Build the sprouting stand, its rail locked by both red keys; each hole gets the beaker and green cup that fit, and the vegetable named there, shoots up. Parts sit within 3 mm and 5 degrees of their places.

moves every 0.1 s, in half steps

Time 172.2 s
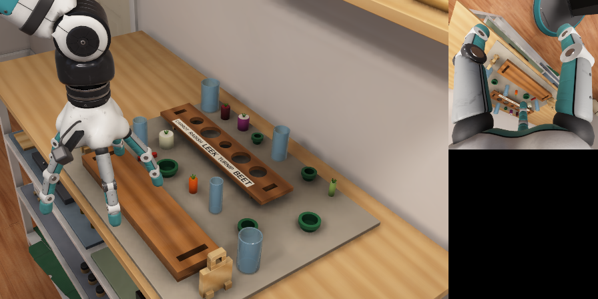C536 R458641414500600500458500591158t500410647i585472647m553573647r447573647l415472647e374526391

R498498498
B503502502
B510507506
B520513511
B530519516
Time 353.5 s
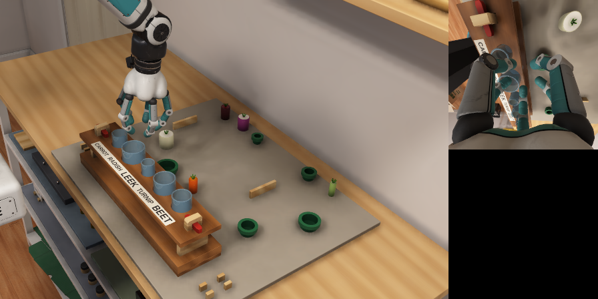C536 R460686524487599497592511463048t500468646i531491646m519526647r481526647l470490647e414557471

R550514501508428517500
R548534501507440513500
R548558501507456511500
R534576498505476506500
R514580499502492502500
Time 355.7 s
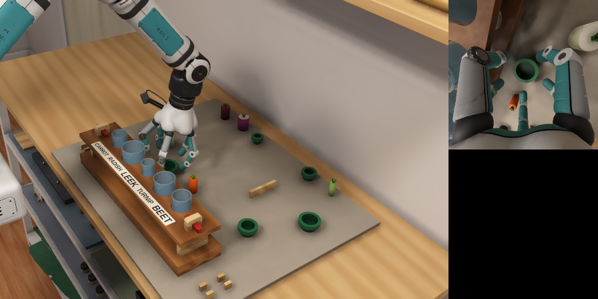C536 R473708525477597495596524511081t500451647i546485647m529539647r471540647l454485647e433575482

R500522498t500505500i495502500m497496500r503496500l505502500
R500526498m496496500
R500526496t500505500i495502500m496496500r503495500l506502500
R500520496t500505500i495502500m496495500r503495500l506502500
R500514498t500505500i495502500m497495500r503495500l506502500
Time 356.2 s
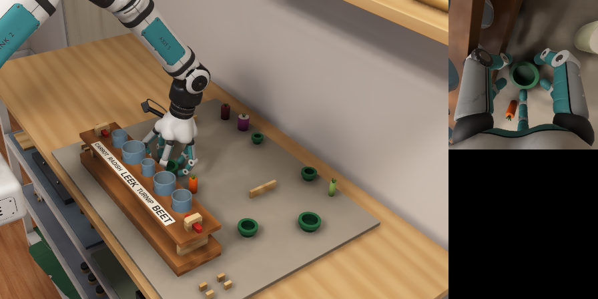C536 R473715525476597495596524511069t500457647i540487647m525535647r475534647l460487647e436578484

R500508498t500505500i495501500m497495500r503496500l506502500
Rt500505500i494501500m497495500r503496500l506502500
R500500496t500505500i495501500m497495500r504496500l506502500
Rt500505500i495502500m496495500r503496500l506502500
Rt500505500i499500500m498498500r503495500l501500500
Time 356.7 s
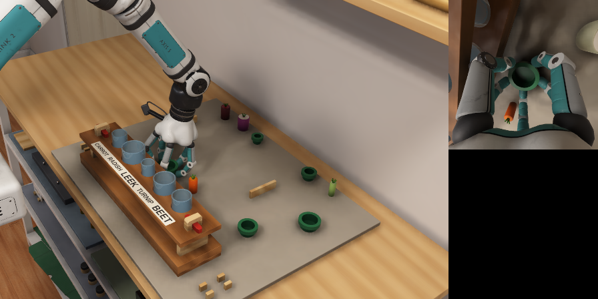C536 R473717525477597495596524511054t500465647i535489647m521528648r479529647l467490648e436579484

R500498498t500501500i497501499m498497499r501498499l503501499
R500496498t500504498i492503497m495493497r504494497l508503497
R500482498t500507497i487504495m492489495r507491495l513504495
R500462496t500509496i486505494m492488494r508489495l515505494
R498430496i485505495m493490496l515505494
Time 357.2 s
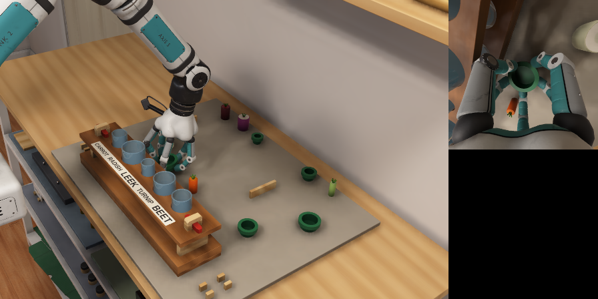C536 R473711525477597495596524511044t500471644i533488647m519525646r482525645l468489647e435577483

R493400493i487505495m493491496l514505494
R484384484
R471384473
R458388462
R447398453
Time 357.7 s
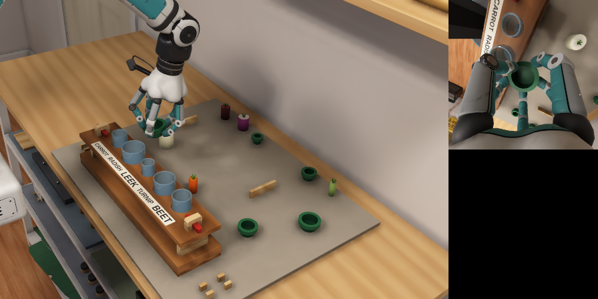C536 R466681518477597495597523512044t500472644i534488647m519525646r482525645l468488647e420559471

R440424446
R440456446
R462512466
R487558487
R500562496
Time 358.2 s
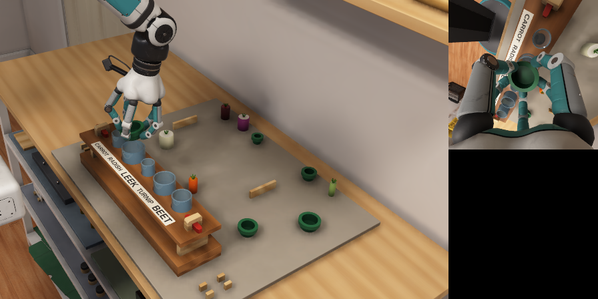C536 R456681510477597495596524511044t500472644i534488647m519525646r482525645l468488647e411552463

R502540498
R500516496
Rl513506495
hold
Ri486505495
hold
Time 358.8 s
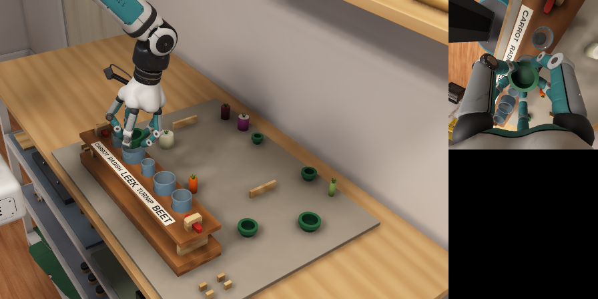C536 R456684510477597495596524511044t500472644i533488647m519525646r482525645l468489647e413554465

R500500498500500504500
R500504496501500508500
R502506496500500514500
R502506498500500518500r506493497
R502506498502500518500
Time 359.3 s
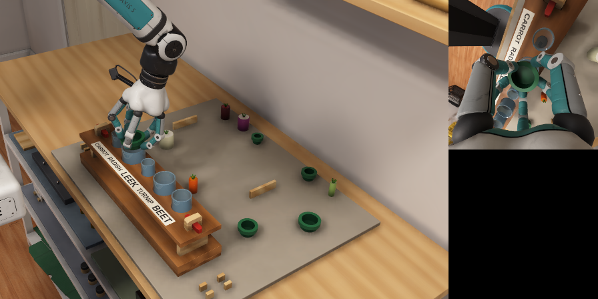C536 R456686510467594494594533511044t500472644i533488647m519525646r482525645l468489647e418557467

R500504496501500514500
R500504496
R500508496
R500508498
R498510498
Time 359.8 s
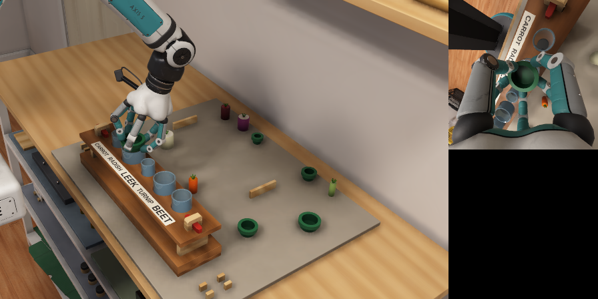C536 R456687509462592495591539512043t500472644i533487647m519524645r482524645l468488647e421559468

R498514498i487506495m494493497
R498498496i487507495m494495498r505496498
hold
hold
Rm494493497r506494497
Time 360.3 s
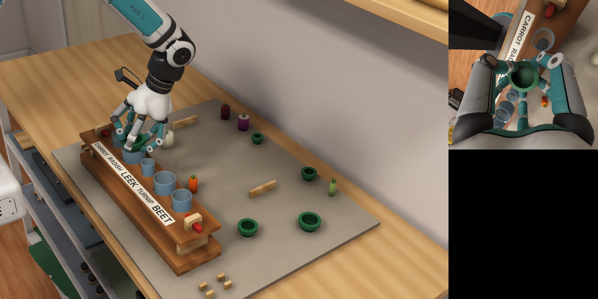C536 R456687509462592495591539512043t500472644i533488647m518524645r482524645l468488647e421559468

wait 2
Ri486505494
hold
R498498496
R498494496i487506495
R498492498
Rm494493497l514506494
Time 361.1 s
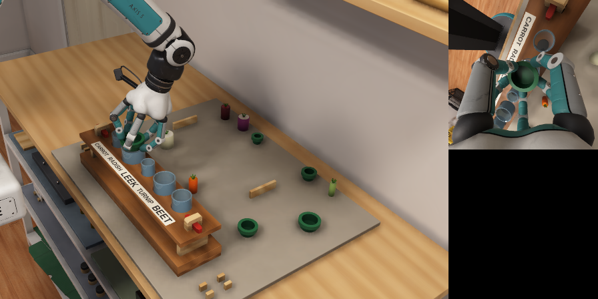C536 R456686509461592495591539512043t500472644i533488647m519524645r482524645l468488647e421558468

R500496498
hold
Rl514506495
hold
hold
Rr505493497
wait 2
R500482496
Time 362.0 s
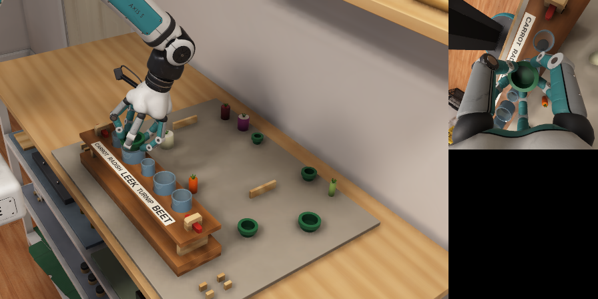C536 R456686509461592495591539512043t500472644i533488647m519524646r482524645l468488647e421558468

R500460498
R506432503
R515422510
R537480528500500502500l514505495
R555552546
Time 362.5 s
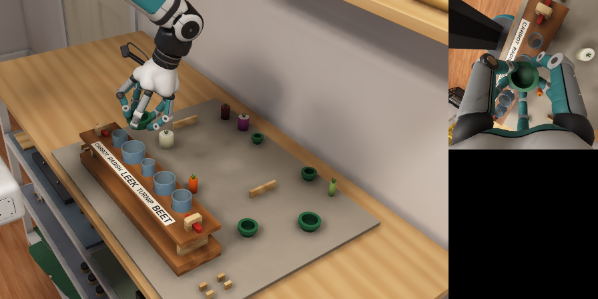C536 R461676514461592495591539512043t500472644i533488647m518524646r482524645l468488647e418557466

R564594553
R562600550l514506495
R557602546i486505495
R553600543502500500500
R540594532
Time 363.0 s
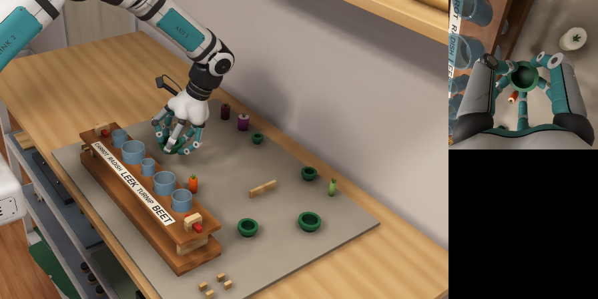C536 R477703528460591494591541512043t500472644i533488647m518524646r482524645l468488647e438579482

R524584520502502500500
R511560509
R504538502
R502516498
hold
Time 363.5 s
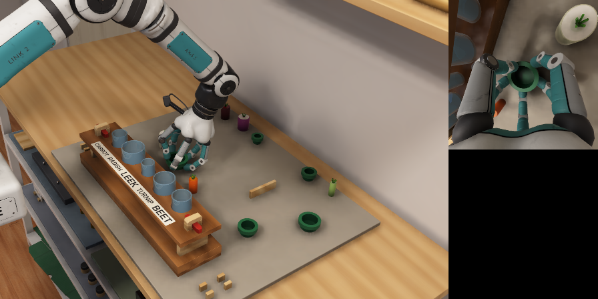C536 R480715530460591495591541511043t500472644i533488647m518524646r482524645l468488647e444591486

Rr506494497
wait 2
R500502498
R500506498
R498506498
R498506498
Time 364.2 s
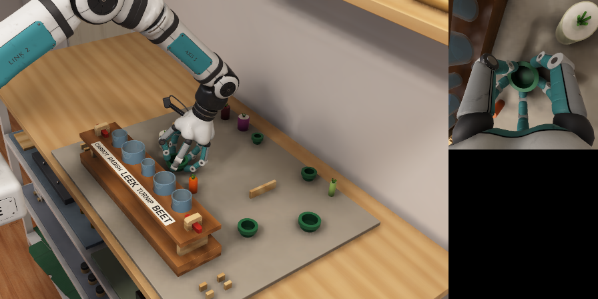C536 R480716530460591495591541511043t500472644i533488647m519524646r482524645l468488647e444591486

R500506496
R500506496
Rm494494497
R500498498
Rr505495498
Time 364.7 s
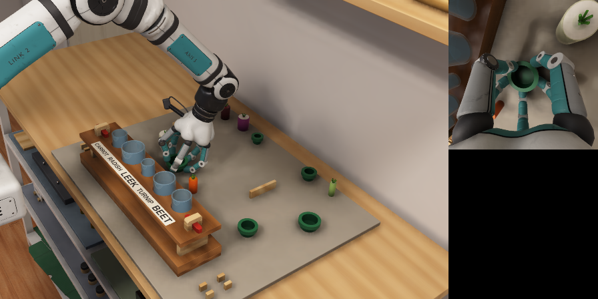C536 R480717530460592495591540511043t500472644i533487647m519524645r482524645l468488647e445592487

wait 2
Ri486506494
hold
Ri489505496m495495498r504495498l511505496
R500498496t500501500i496502499m498498500r502498500l504502499
Rt500499500i501500500m501500500r500501500l499500500
Rm500501500
Rt500499500i501500500m500501500r499501500l499500500
Rt500499500m500501500r499501500
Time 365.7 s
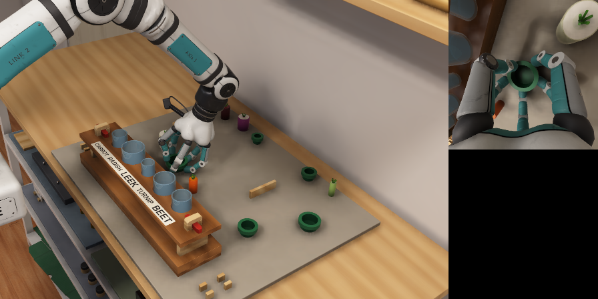C536 R480717530460591495591540511045t500471644i535487647m519524645r481524645l466487647e445592487

Rt500497500i502499500m502503500r498503500l498499500
Rt500492501i505499500m505508501r494508501l493498500
Rt500490502i506499500m507512501r492512501l491499499
Rt500491502m508514502r491513502l494500499
R500490498t500497501i500501499m505511502r494511502l500501499
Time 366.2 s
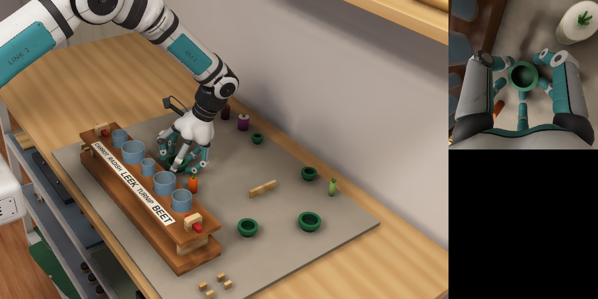C536 R480716530460591495591540511059t500461646i540486647m523529645r478529645l459486647e444591487

R500478498t500496501i501500500m507513502r492513503l499500500
R498466496501500488500t500493500i505499499m508514501r492514501l496499500
R494460497504500463500t500492500i506498500m504505500r497505500l494498500
R490464497506500447500t500494500m501500500r500500499
R490476497504500447500m498496500r502496500
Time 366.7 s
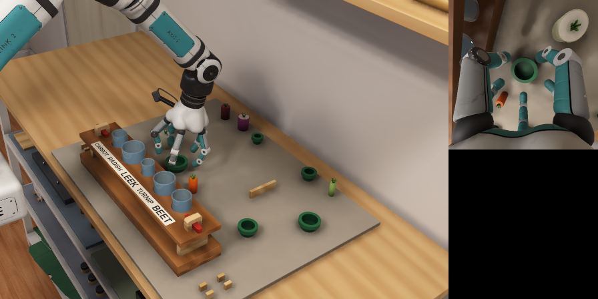C536 R479709530482598498598518512086t500453646i545485647m530543647r470543647l455485647e434577483

R494496499504500461500l499500500
R498514498502500482500i501500500r501498500
R500518498
hold
R500500496
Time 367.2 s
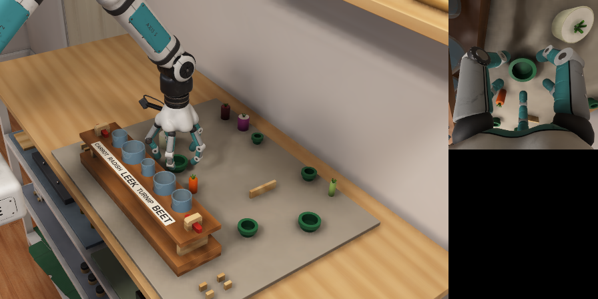C536 R479711530500600499599500512081t500452647i546485647m529540647r471540647l454485647e430573483

hold
hold
R500506498t500503500i497501500m498497500r502497500l503501500
R498514498t500505500i495502500m497496500r503496500l505502500
R498516496m497496500
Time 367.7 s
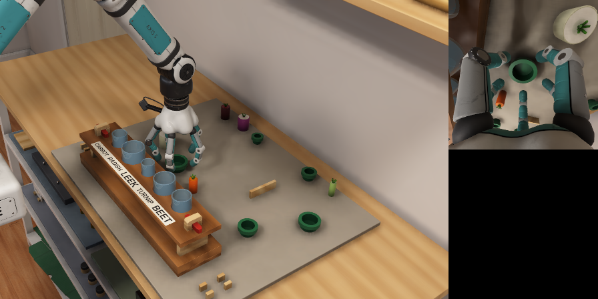C536 R479713530500600499599500512077t500454647i544485647m527538647r473538647l455486647e430573484

R500516496502500500500t500505500i495502500m497495500r503496500l505502500
R500514496t500505500i495502500m497495500r503496500l505501500
R500510498t500505500i495502500m497495500r503496500l505501500
R500504498t500505500i495502500m497495500r503496500l505501500
Rt500505500i495501500m497495500r503496500l505502500
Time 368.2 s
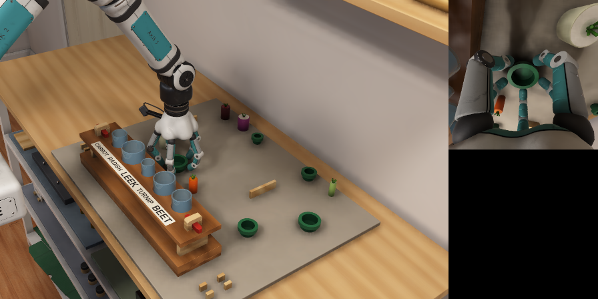C536 R479716530500600500599500512062t500462647i537488647m523531647r477532647l462488647e431575485

R498500498t500505500i495501500m496496500r503496500l505502500
Rt500505500i495501500m496496500r503496500l505502500
R500498498t500505500i495502500m496496500r503496500l505502500
Rt500501499i498501499m499498499r501499499l502501499
R500496496t500504498i494502497m496494497r504495497l507502497
R500482496t500507497i489503496m493490495r506491496l511504496
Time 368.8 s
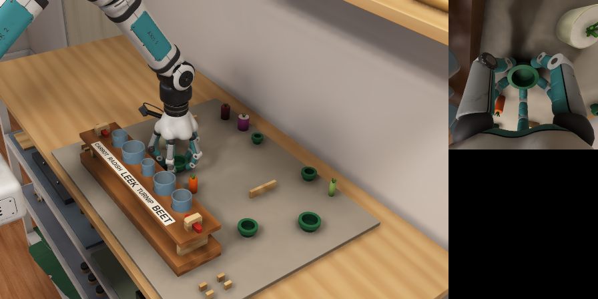C536 R479716530500600500599500512054t500466646i533489647m520528647r479529646l467489647e431575485

R495464494t500509497i487504495m492488495r508489496l513504495
R484434486m492489495r507490496
R473410475500504500500
R458398462500508500500
R447398453500510500500
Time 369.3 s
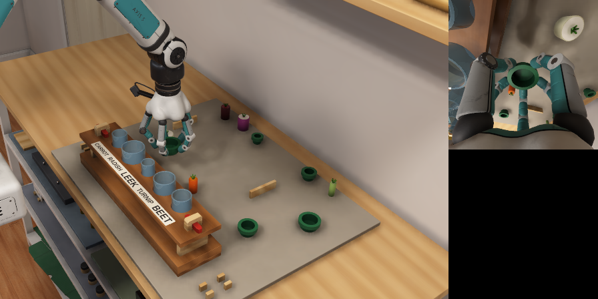C536 R473698525500600501600500509052t500467646i532489646m520527646r480528646l467489646e421562475

R442400450500512500500
R442402448498512502500
R440414446498512502500
R440438448500512502500
R458498464500508502500
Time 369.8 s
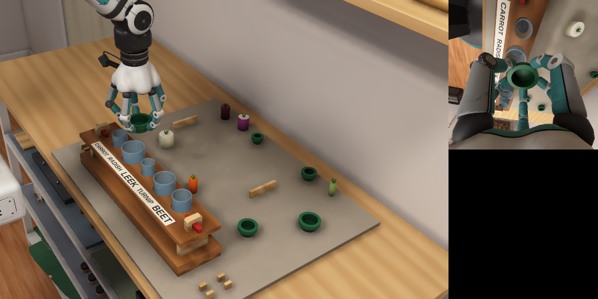C536 R457674512501600501600500498052t500467646i532489646m520527646r480528646l467489646e400548456

R482550484
R497558494
R502538498
R500516498
hold
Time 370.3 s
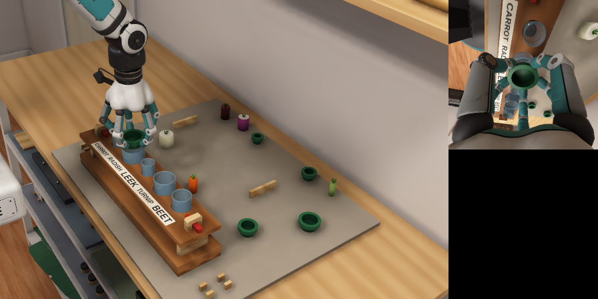C536 R455685510500600500600500497052t500467646i532489646m520527646r480528646l467489646e404549460

R500498496
hold
hold
R500502498
R500508498500500498500
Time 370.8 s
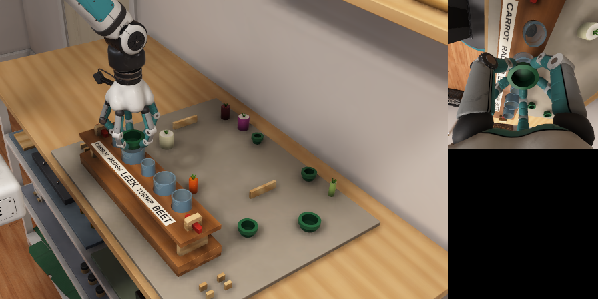C536 R455685510500600500600500497052t500467646i532489646m520527646r480528646l467489646e404549460

R500510498
R500508498
R500508496
R500508496
R500508496m494489496r506490496l512505496
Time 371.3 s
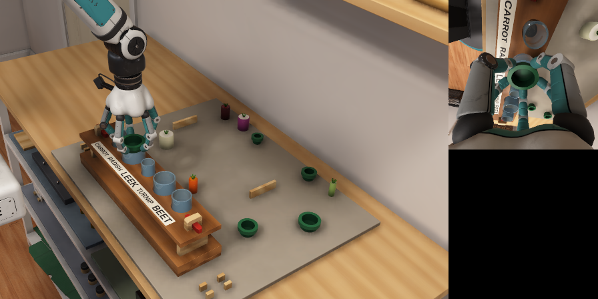C536 R455688510501600500600499497052t500467646i532489646m520527646r480528646l467489646e405550461

R500508496
R500508496
R500508498
R500504498
hold
R500500496
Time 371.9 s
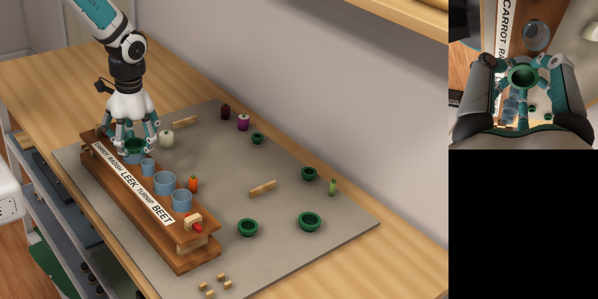C536 R455690510500600500600500497052t500467646i532489646m520527647r480528646l468489646e407551463

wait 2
Rt500505498i493502498m496494498r503494498l507503498
R500502496t500501500i499500500m500499500r500499500l501500500
Rt500499500i501500500m500501500r500501500l499500500
Rm500501500r500501500
Rt500499500i501500500m500501500r499501500l499500500
Rt500499500m501501500l499500500
Rt500495500i504498500m503503500r497503500l495499500
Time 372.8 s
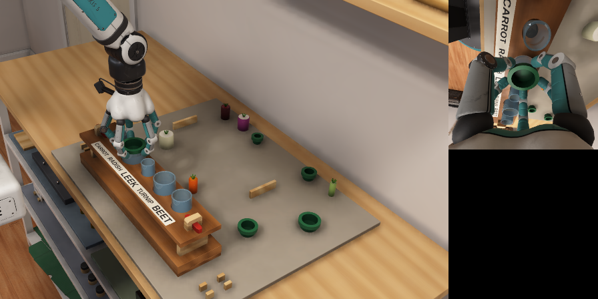C536 R455691510500600500600500497056t500464647i534489647m521529647r479530646l465489647e407551463

Rt500493500i507498500m504505500r496505500l494498500
Ri505498500r497504500
hold
R500496498i501500500
R500486498
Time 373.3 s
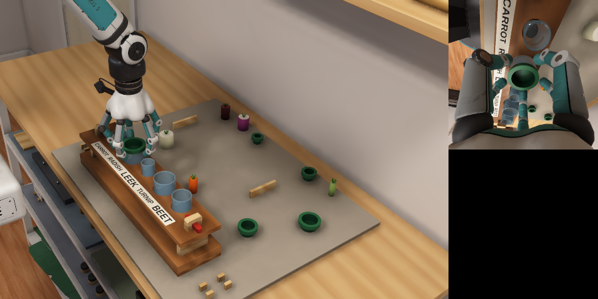C536 R455690510500600500600500497068t500458647i540487647m525534647r475534647l460487647e407551463

R502472500
R524462514
R550460531502500498500
R576482548
R591512557502500498500
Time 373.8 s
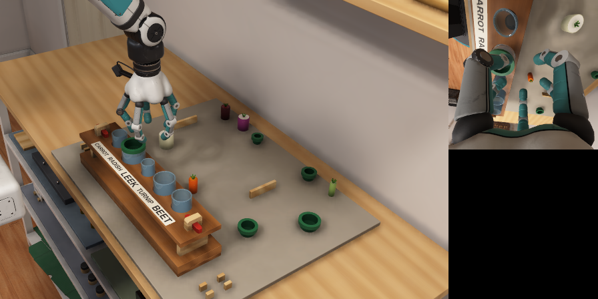C536 R468684518502600501600499497068t500458647i540487647m525534647r475534647l460487647e409552464

R595528560504500496500
R595530562505500493500
R595530562505500493500
R595530560505500493500
R595530560505500493500
